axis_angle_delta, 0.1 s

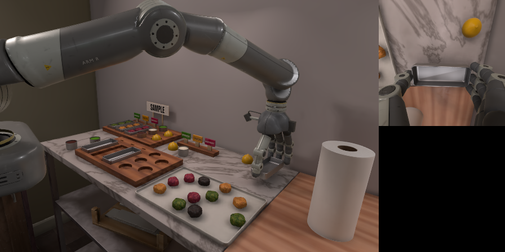R 766 -236 60, 1 0 -100, 99 10 1, 132, tips 0 -80 177, 30 75 179, 0 76 179, -30 75 179. Base. Camera 85 -621 392, 63 73 -28, 76 -65 3

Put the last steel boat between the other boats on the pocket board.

position: -2.3 3.3 2.9; rotation: 0.26 -0.04 0.97 0.3; gripper: 11.7; thumb: 0.0 3.0 0.3; index: 0.0 -1.7 0.2; middle: 0.0 -1.6 0.2; ring: 0.0 -1.4 0.2
base: 0.0 0.0 0.0
